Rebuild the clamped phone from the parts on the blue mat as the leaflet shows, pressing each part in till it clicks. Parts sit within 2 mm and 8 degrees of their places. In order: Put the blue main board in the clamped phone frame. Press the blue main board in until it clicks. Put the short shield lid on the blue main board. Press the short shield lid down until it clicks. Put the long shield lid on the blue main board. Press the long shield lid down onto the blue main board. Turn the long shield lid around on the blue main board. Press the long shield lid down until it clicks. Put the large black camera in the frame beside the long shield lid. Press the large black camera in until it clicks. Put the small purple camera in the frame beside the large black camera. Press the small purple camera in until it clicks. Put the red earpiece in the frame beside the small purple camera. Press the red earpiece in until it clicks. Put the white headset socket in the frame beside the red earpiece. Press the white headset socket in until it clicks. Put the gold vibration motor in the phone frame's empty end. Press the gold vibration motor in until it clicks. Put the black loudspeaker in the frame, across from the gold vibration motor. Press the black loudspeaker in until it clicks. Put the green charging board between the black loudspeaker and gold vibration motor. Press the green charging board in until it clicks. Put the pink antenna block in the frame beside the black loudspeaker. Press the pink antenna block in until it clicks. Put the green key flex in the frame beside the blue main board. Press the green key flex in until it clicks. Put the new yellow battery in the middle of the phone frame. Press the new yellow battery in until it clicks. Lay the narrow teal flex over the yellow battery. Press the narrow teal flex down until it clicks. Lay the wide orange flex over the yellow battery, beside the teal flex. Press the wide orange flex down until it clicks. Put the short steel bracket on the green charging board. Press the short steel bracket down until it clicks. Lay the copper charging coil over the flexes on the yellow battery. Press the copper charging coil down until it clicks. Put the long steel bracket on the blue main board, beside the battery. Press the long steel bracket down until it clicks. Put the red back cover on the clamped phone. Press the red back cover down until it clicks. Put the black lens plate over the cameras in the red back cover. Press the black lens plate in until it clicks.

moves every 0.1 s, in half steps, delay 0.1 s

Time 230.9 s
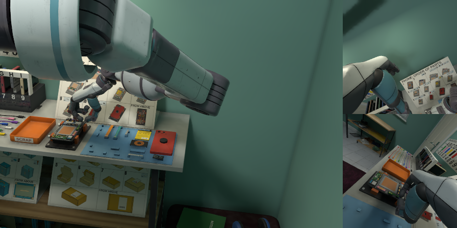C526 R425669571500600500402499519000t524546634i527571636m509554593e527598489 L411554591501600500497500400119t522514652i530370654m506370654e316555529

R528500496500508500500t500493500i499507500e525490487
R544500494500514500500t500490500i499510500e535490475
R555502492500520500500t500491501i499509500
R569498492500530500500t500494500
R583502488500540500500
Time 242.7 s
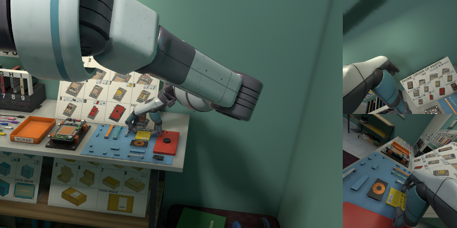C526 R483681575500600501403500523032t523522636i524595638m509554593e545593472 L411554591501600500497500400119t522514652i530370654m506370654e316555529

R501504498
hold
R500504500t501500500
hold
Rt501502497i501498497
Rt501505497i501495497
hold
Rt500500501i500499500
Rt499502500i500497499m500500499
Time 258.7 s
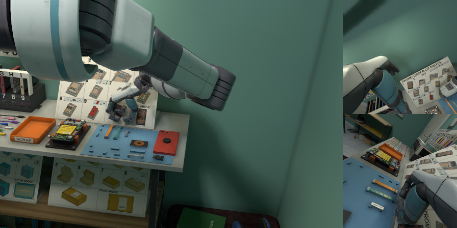C526 R459675589500600500403500522001t524543633i527574636m509554592e530594489 L411554591501600500497500400119t522514652i530370654m506370654e316555529

R497514491502500501500
R497518491
R498518493
R499516498
R501514498
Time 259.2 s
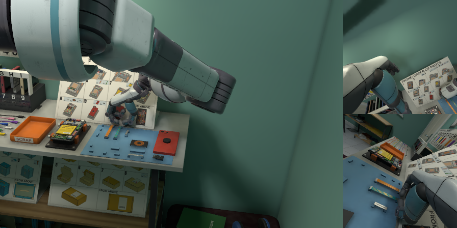C526 R458678588500600501403500522001t524543633i527574636m509554592e530595487 L411554591501600500497500400119t522514652i530370654m506370654e316555529

R500508500
hold
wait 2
Rt500503500i501496500
Rt500505500i501494500
hold
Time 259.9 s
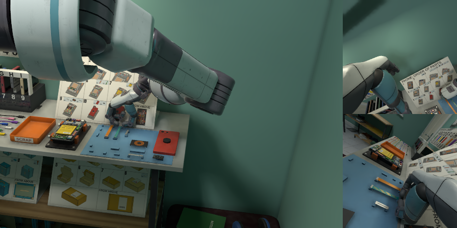C526 R458680588500600501403500522000t524543633i527573636m509554592e530596487 L411554591501600500497500400119t522514652i530370654m506370654e316555529

Rt500504500i501494500
Rt500501498i500497498
Rt501503497i501496496m500500496
hold
Rt501506498i501495498m500500496
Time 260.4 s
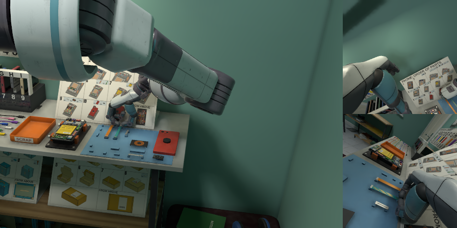C526 R458680588500600501403500522000t524545634i527569636m509555592e530596487 L411554591501600500497500400119t522514652i530370654m506370654e316555529

Rm500500496
R500494500
R500482500t500505498m500500496
R498468499
R490458497m500500496e513478504
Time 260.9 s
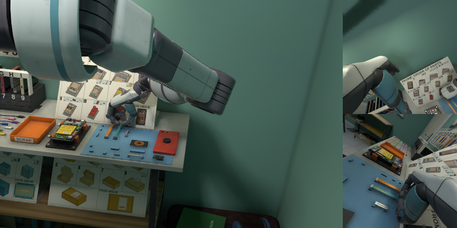C526 R458678588500600501403500522000t524545634i527569637m509555585e530596487 L411554591501600500497500400119t522514652i530370654m506370654e316555529

R471460491
R446470484497500503500
R424486475496500505500
R411496471496500507500
R404498471496500507500e475514513
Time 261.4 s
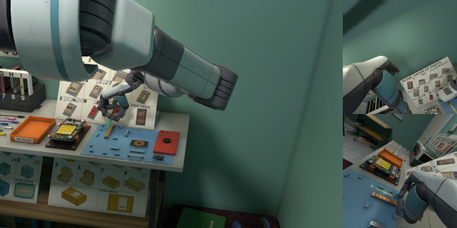C526 R445670583498600500403498523000t524545634i527569637m509555581e530594489 L411554591500600500497500400119t522514652i530370654m506370654e316555529

R402500470495500509500e473514515
R410500473495500509500
R418502473496500507500
R432504477496500505500
R443510481
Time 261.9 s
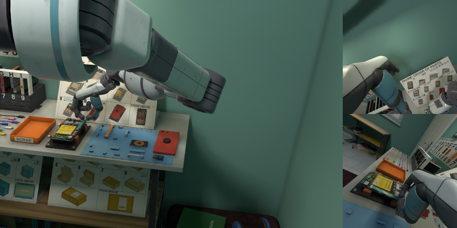C526 R422670576492600496403493523000t524545634i527569637m509555581e524598491 L411554591500600500497500400119t522514652i530370654m506370654e316555529

R462516488499500502500
R477520493
R490516497499500502500
R498508499
hold
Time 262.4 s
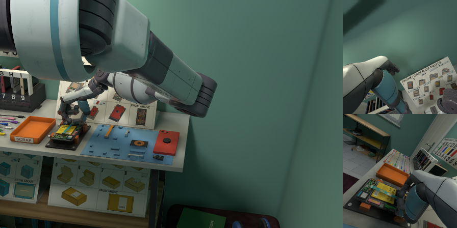C526 R413673573490599494403491523000t524545633i527570637m509555581e519601492 L411554591501600500497500400119t522514652i530370654m506370654e316555529

hold
hold
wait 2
R501506498500502500500
R502506499
hold
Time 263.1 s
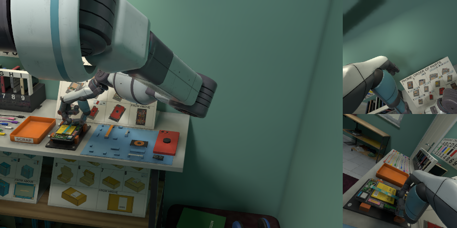C526 R413673573489599494403491524000t524545633i527570637m509555581e519601492 L411554591501600500497500400119t522514652i530370654m506370654e316555529

hold
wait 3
R502504499502500499500t500502499i500497498
Rt500499500i500499500
R502504499500500500500i500501500
hold
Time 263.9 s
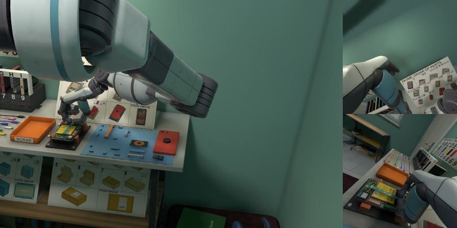C526 R413673573490599495403491524000t524545633i527570637m509555581e519601492 L411554591501600500497500400119t522514652i530370654m506370654e316555529

R502504501t500498501i500502500
Rt500497501i500502500
Rt500496501i500503500
Rt500495501i500502500
Ri500501500
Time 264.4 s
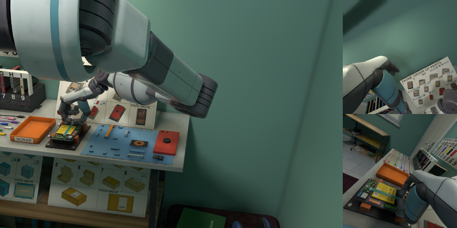C526 R413673573490599495403491524000t524545632i527573637m509555581e519602492 L411554591501600500497500400119t522514652i530370654m506370654e316555529

Rt501495502
Rt500496502
Rt500496502
Rt500496502
R502502499
R502500499
R502496501
R504494495501500498500
R505494483502500492500t500499501
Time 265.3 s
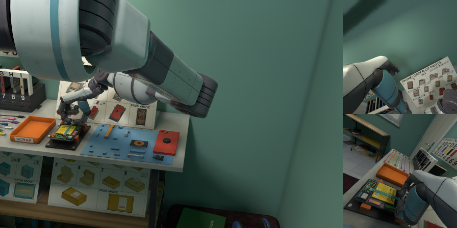C526 R413672573490599495403492524004t524540634i527573637m509555581e520601492 L411554591501600500497500400119t522514652i530370654m506370654e316555529

R506496473503500490500t500503499i500501499m500499505e520482498
R505498470503500489500t500504499i500500499m500500507
R507498471502500488500t500504499m500500508
R505500470501500490500m500500506
R504500472501500490500m500500504
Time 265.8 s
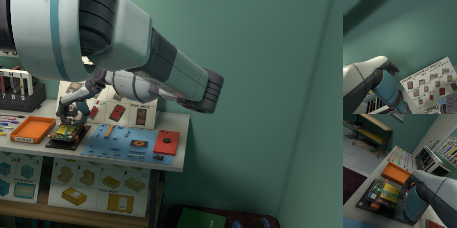C526 R415672566499600497403500524001t524542634i527574636m509554588e524598491 L411554591501600500497500400119t522514652i530370654m506370654e316555529

R506502473502500488500m500500503
R504504478503500490500
R502506488
R501512496
R500516500i500499500
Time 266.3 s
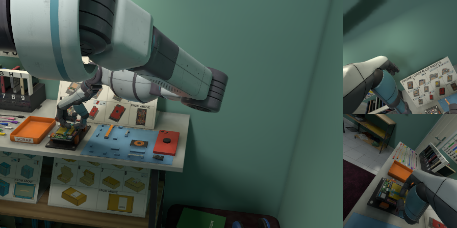C526 R416672560507600500403507524000t524543633i527573636m509554593e526597490 L411554591501600500497500400119t522514652i530370654m506370654e316555529

R500522500
R502528499i499501501
R505528497i499502503
Ri498504504
R507518496i498504505
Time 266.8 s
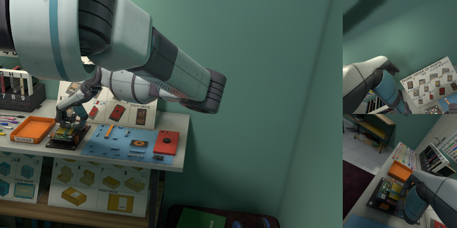C526 R415673561506600500403505524000t524544633i528570632m509554593e525598490 L411554591501600500497500400119t522514652i530370654m506370654e316555529

R507508496i498505506
R507498498i498505506
R506488500501500502500i498505505
R507482504502500507500
R505482510501500509500
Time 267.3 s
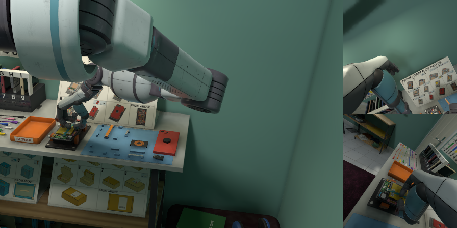C526 R416672560505600499403505524000t524544633i526574637m509554593e527597489 L411554592501600500497500400119t522514652i530370654m506370654e316555529

R504488507502498507500i500498498
R501498502i501497497
hold
hold
hold
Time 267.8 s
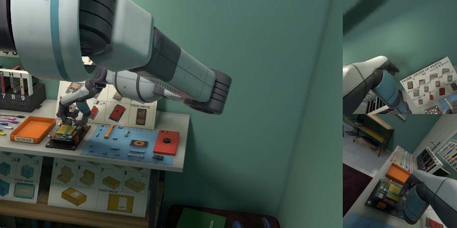C526 R417669562500600501403500523000t524543633i527573635m509554593e528597488 L411553591501600500497500400119t522514652i530370654m506370654e316555529

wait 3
R499502498
hold
R500502500
hold
hold
R508500507t500498500i499502500
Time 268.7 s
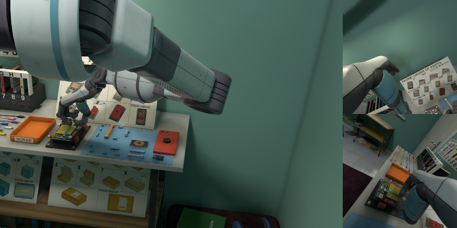C526 R417669562500600501403500523000t524543633i527573635m509554593e528597488 L411554591501600500497500400119t522514652i530370654m506370654e316555529

R520500517
R532500526i500501500e508488502
R542502534e508486502
R552502543e508488502
R561502552
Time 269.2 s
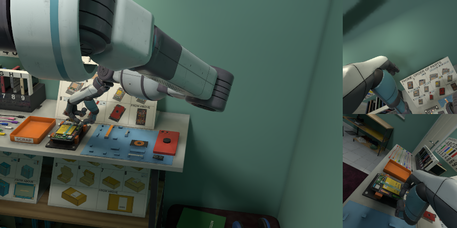C526 R426669570500600501403500523002t524542633i527575635m509554593e530594488 L411553591501600500497500400119t522514652i530370654m506370654e316555529

R570502559
R573500564500498500500
R567502560
R561506552
R550514540
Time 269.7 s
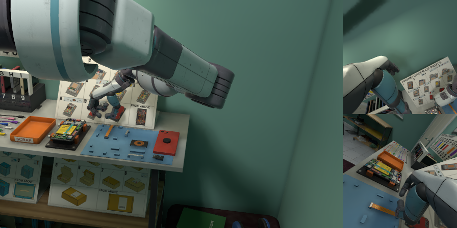C526 R444670586500600501403500522002t524542633i527575635m509554593e529593490 L411554591500600500497500400119t522514652i530370654m506370654e316555529

R537522530
R520526517
R510522509
R503514503
R500504500500500500500
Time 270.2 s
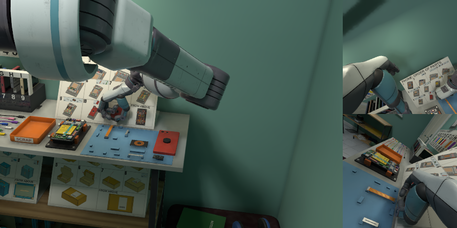C526 R450675590500600501403500522002t524542633i527575635m509554593e526594492 L411554591501600500497500400119t522514652i530370654m506370654e316555529

hold
hold
hold
R499508496
R499514491e502498499
R497516491500498500500
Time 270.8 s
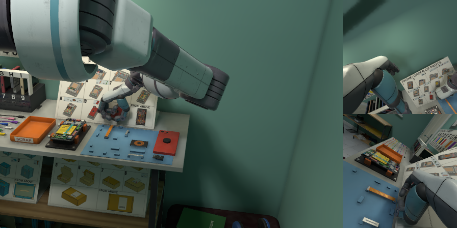C526 R450677590500600501403500522002t524542633i527575635m509554593e526595491 L411554591501600500497500400119t522514652i530370654m506370654e316555529

R499512496
R499514496
R500512500
R499506502
R500504500
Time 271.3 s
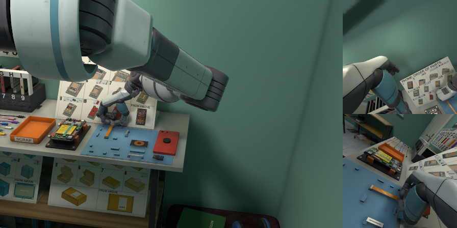C526 R450680589500600501402500521002t524542633i527575635m509554593e526596491 L411554591501600500497500400119t522514652i530370654m506370654e316555529

hold
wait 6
Rt500504500i500496500
Rt500506500i500495500
Ri500495500
Rt501500500i500498500
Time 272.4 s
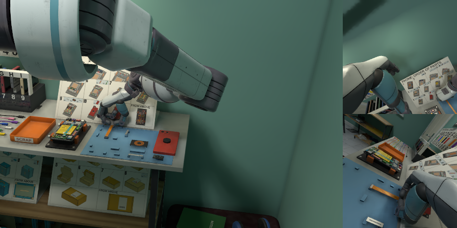C526 R450680589500600501402500522000t524545633i527572636m509554593e526596491 L411554591501600500497500400119t522514652i530370654m506370654e316555529

Rt501501498i501498498m500500499
Rt501503497i501496497m500500496
hold
Rm500500496
Rm500500496
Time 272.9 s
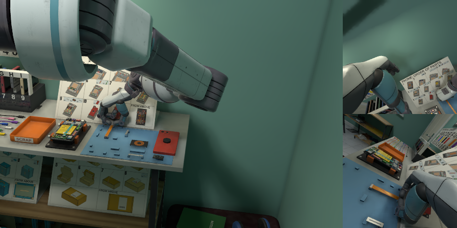C526 R450680589500600501402500522000t524544633i527571635m509554590e526596491 L411554591501600500497500400119t522514652i530370654m506370654e316555529

Rm500500496
Rm500500496
R500494500
R500484500m500500497
R498470499
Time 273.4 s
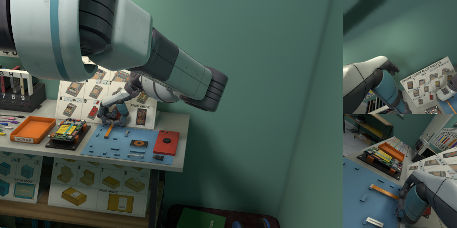C526 R449680589500600501402500522000t524544633i527571635m509554584e526596491 L411554591501600500497500400119t522514652i530370654m506370654e316555529

R494460498m500501498
R479460494
R455468484
R432482475
R419492471e488502511
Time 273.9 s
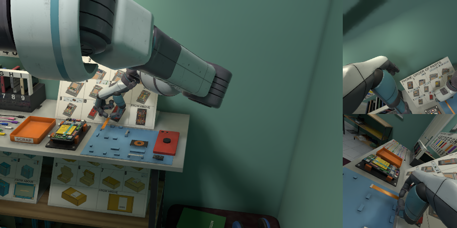C526 R445670587500600501402500522000t524544633i527571635m509555581e528593491 L411554591501600500497500400119t522514652i530370654m506370654e316555529

R412498467e483504514
R412498467e478508512
R419500469e476510511
R427500472
R439506475
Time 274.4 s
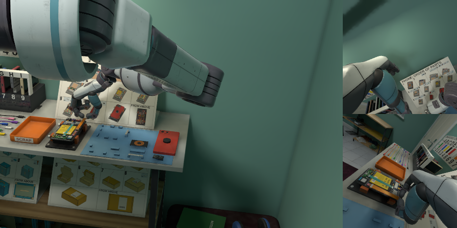C526 R422669579500600501402500522000t524544633i527571635m509555581e523594495 L411553591501600500497500400119t522514652i530370654m506370654e316555529

R449506482
R462510486
R478514491
R489512495
hold
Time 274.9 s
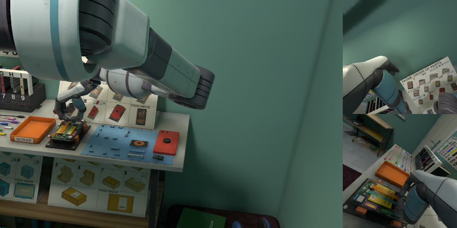C526 R410672574500600500402500521000t524544633i527571635m509555581e517598496 L411554591501600500497500400119t522514652i530370654m506370654e316555529

R500502500500502500500
hold
hold
hold
R500502500498498499500
R500502500496496499500
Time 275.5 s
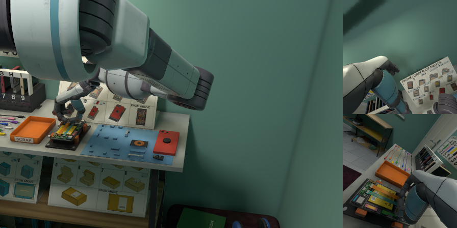C526 R409673573500600500402500522000t524544633i527571635m509555581e517598496 L411554591501600500497500400119t522514652i530370654m506370654e316555529

R499502502
R501502502
R502502501
hold
hold
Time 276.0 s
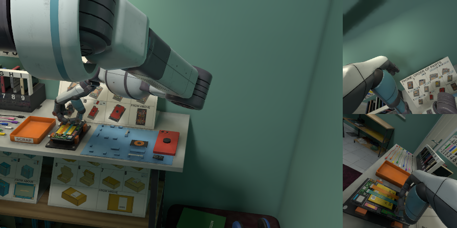C526 R409673574501600499402501521000t524544633i527571635m509555581e516598497 L411554591501600500497500400119t522514652i530370654m506370654e316555529

Rt500503499i500497499
Rt500501500i500499500
Rt500499500i500501500
hold
Rt500498500i500502500
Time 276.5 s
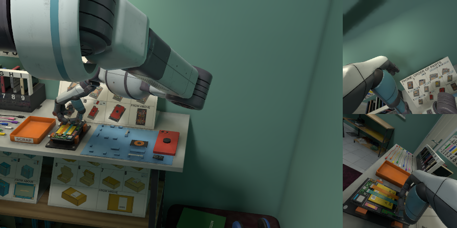C526 R409673574501600499402501521000t524544633i527571636m509555581e516598497 L411554591501600500497500400119t522514652i530370654m506370654e316555529

Rt500499500i500502500m500499504
Rm500500507
Rm500499509
Rm500500507
hold
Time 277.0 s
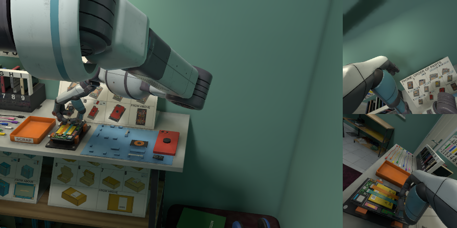C526 R409673574501600499402501521001t524543633i527573635m509554589e516598497 L411554591501600500497500400119t522514652i530370654m506370654e316555529

R498498499m499500502
R498494499
R501490498
R503490489501500498500m500500501
R507494477500500494500
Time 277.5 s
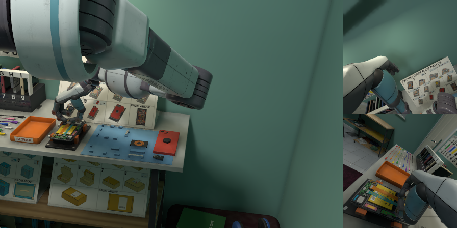C526 R409672573501600499402501521001t524543633i527573635m508554592e516598497 L411554591501600500497500400119t522514652i530370654m506370654e316555529

R507498471500500494500
R504498472500500494500
R506498473500500494500e513488498
R508498473498500493500
R506500473498500493500
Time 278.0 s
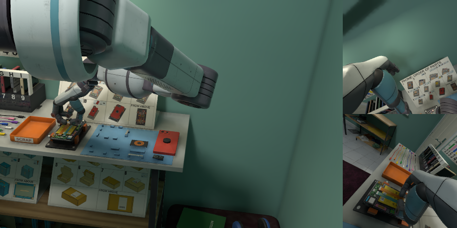C526 R411671566506600499402506521001t524543633i527573635m508554593e520596496 L411554591501600500497500400119t522514652i530370654m506370654e316555529

R504504472498500493500
R503506482
R502508494
R500512500
R500514500
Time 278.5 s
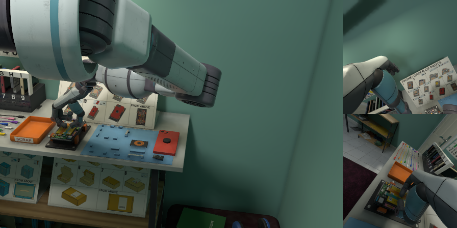C526 R413672561511599498403511521001t524543633i527573635m508554593e522595494 L411554591501600500497500400119t522514652i530370654m506370654e316555529

R502520501i499501501
R502524501i499502502
R504522499i499503503
Ri499505504
R506510500i498506505
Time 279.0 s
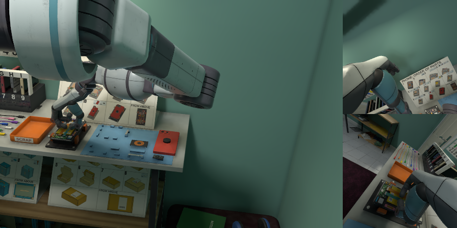C526 R412673561509600498403509521000t524543633i528570632m508554593e521596494 L411554591501600500497500400119t522514652i530370654m506370654e316555529

R506498500501500498500i498506506
R506488502501500502500i498506506
R505480504503500509500i498506504
R504478507504500514500i499504502
R504482507503500511500i500499498
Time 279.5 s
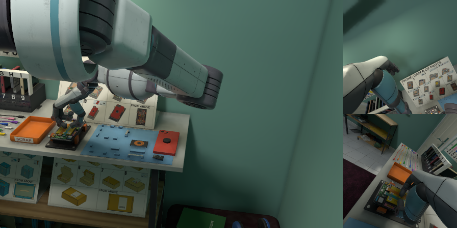C526 R413670562505600500402505521002t524543633i526577638m508554593e525596492 L411554592501600500497500400119t522514652i530370654m506370654e316555529

R503492505500500506500i501497497
Ri501496497
hold
Ri500499500
hold
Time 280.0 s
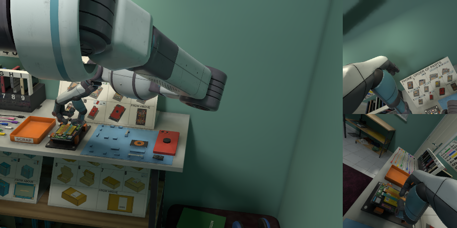C526 R413668563500600500402500521001t524543633i527574635m508554593e525596491 L411554591501600500497500400119t522514652i530370654m506370654e316555529

hold
R512500502502504501500t500496500i499504500
R525502506502512501500t500492500i499507500
R539502508499522502500t500489502i499510500
R550500509499530502500t500490501i499509500e537490474
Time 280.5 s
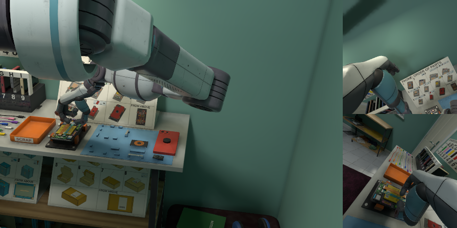C526 R416668564500600501404500527009t524537633i526579636m508554593e528596489 L411554591501600500497500400119t522514652i530370654m506370654e316555529

R564500511500544500500
R573500514500558500500t500497499
R578502513500570500500
R581500514500576500500
R581500514502578499500
